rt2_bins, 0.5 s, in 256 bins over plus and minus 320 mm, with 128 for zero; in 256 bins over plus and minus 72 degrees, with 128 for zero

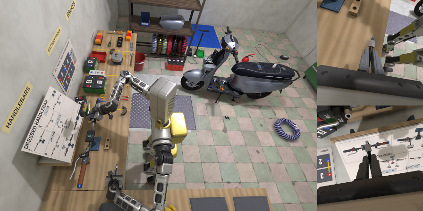R 540 -125 323, 82 0 -57, 1 100 0, 8. L 357 218 109, 0 -71 -71, -100 0 0, 8. Base. Camera 221 457 1353, -15 -53 -83, -99 9 12

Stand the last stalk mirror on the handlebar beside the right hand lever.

0 128 128 128 128 128 129 255 128 128 128 128 128 128 255 128 128 122
